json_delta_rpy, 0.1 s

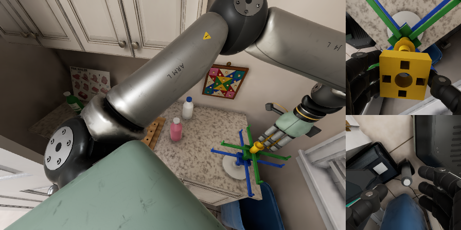R 61 -327 558, -1 0 -100, 0 100 0, 40, tips 0 -30 145, 23 28 146, 0 28 146, -23 28 146. L 550 -63 1255, -2 2 -100, 97 -25 -3, 52, tips 0 36 144, 23 -34 147, 0 -34 147, -23 -34 147. Base. Head 45 48. Camera 110 53 1662, 47 47 -74, 70 -71 0

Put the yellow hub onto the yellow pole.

{"left": {"position": {"x": 1.1, "y": 3.8, "z": -4.4}, "grip": 0.30}}
